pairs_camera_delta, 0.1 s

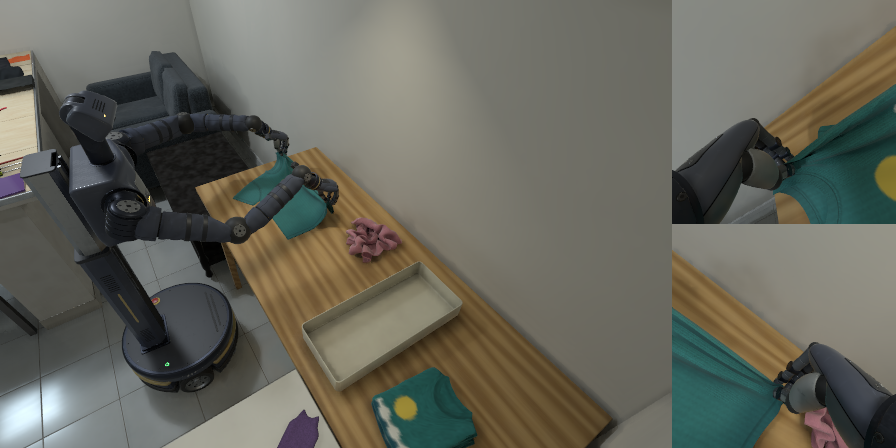R -32 -103 1531, 8 68 72, 84 -43 32, 0, tips 16 37 125, 21 52 126, 2 49 125, -12 47 122, -28 49 109. L -258 -351 1789, 7 68 73, -84 43 -33, 0, tips 15 -36 125, 22 -52 126, 3 -51 125, -12 -47 122, -28 -48 109. Base. Camera 1896, 0 -72 -69

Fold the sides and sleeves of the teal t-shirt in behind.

R: position x=+4 y=-19 z=-15 rotation rx=+1.5 ry=+1.8 rz=-1.8 thumb thumb_x=+5 thumb_y=+40 thumb_z=-22 index index_x=-3 index_y=-25 index_z=-12 middle middle_x=+4 middle_y=-10 middle_z=-6 little little_x=+0 little_y=+0 little_z=+0 | L: position x=+4 y=-20 z=-14 rotation rx=+1.5 ry=+1.7 rz=-1.8 grip=+1 thumb thumb_x=+6 thumb_y=-41 thumb_z=-22 index index_x=-3 index_y=+24 index_z=-12 middle middle_x=+2 middle_y=+11 middle_z=-6 ring ring_x=+0 ring_y=+0 ring_z=+0 little little_x=+0 little_y=+0 little_z=+0
